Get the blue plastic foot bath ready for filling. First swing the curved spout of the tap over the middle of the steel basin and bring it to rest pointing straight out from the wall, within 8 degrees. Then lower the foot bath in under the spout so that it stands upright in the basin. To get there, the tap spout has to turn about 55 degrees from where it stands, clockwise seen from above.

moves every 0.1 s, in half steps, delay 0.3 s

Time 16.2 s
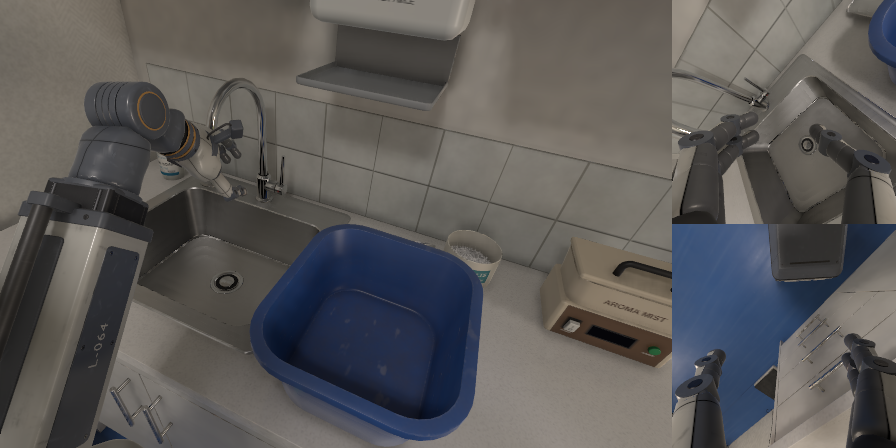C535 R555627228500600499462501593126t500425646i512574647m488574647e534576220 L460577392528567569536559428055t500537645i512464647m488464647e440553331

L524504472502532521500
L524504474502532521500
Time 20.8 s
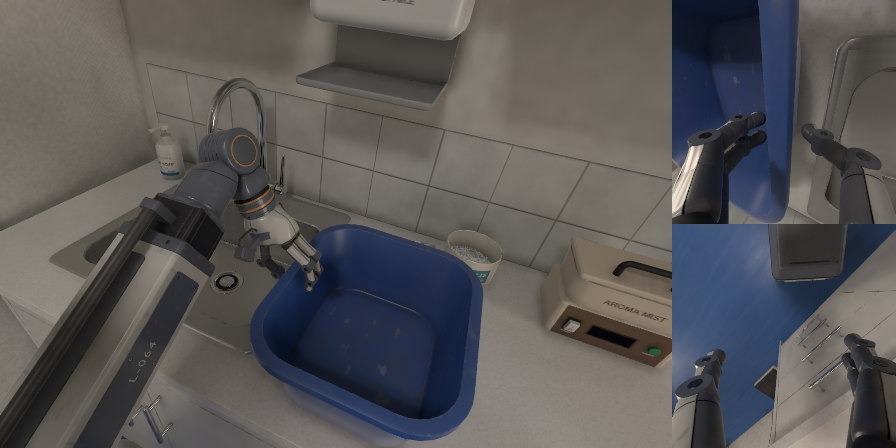C535 R555627228500600499462501593126t500425646i512574647m488574647e534576220 L492611358542590490417542538033t500525645i512475647m488476647e460567343

L507522497493500503500t500498500i500502500m500502500
L503512497t500490497i500508498m500508498
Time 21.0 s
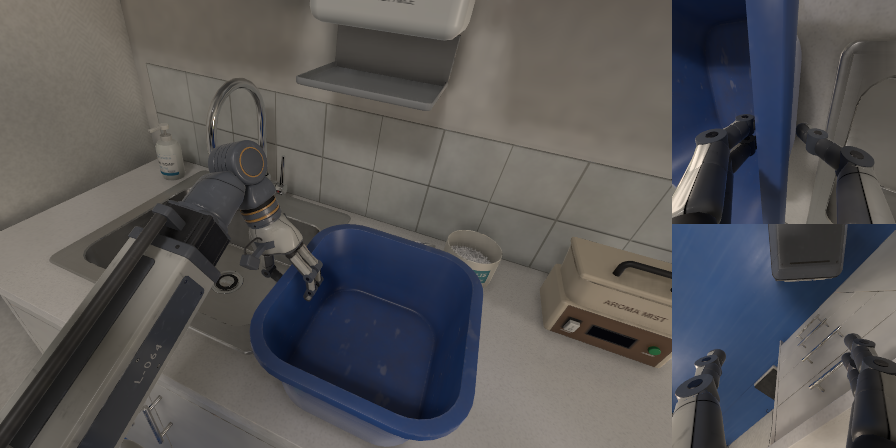C535 R555627228500600499462501593126t500425646i512574647m488574647e534576220 L493616357540591487417542536021t500519645i512481647m488481647e461571344

L500506498t500502502i500500501m500500501
Lt500497499i500503499m500503499
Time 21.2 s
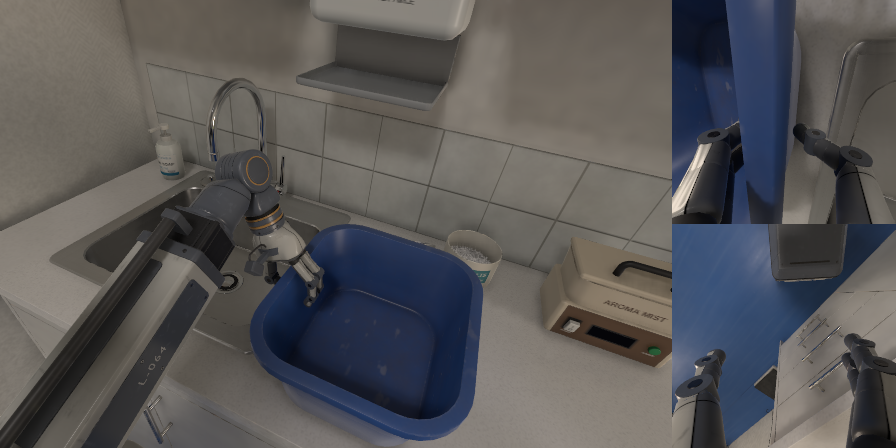C535 R555627228500600499462501593126t500425646i512574647m488574647e534576220 L494618357539591484416542535013t500515643i512484645m488485645e462573345

Lt500490496i500509497m500509497
Lt500500501i500500501m500500501
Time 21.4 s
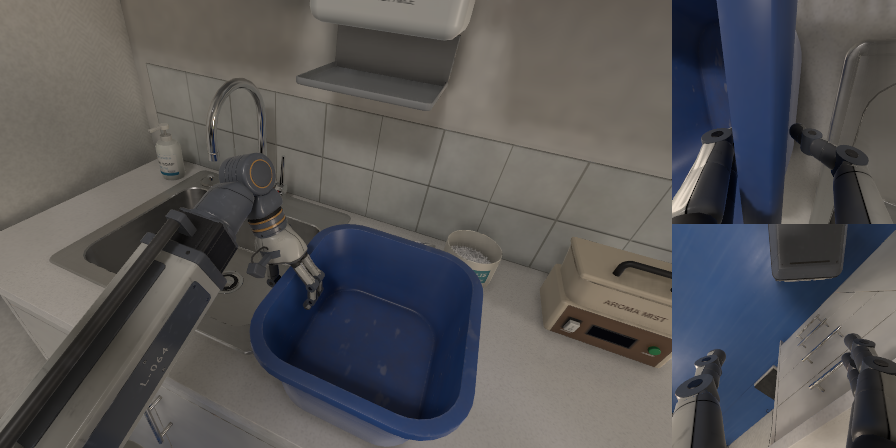C535 R555627228500600499462501593126t500425646i512574647m488574647e534576220 L494619357539591484416542535010t500513643i512486645m488486645e462573345

Lt500495498i500504499m500504499
Lt500502502i500499501m500499501
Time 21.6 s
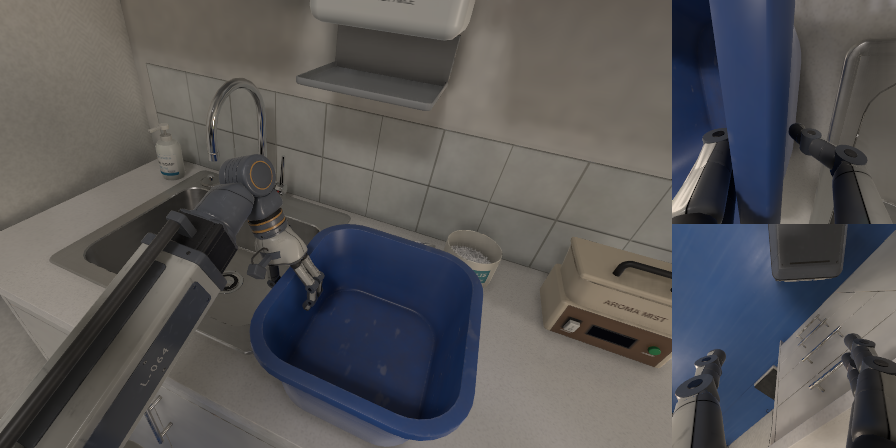C535 R555627228500600499462501593126t500425646i512574647m488574647e534576220 L494620357539591484416542535006t500511643i512488645m488488645e462574345

Lt500490496i500508497m500508497
Lt500482491i500515494m500515494
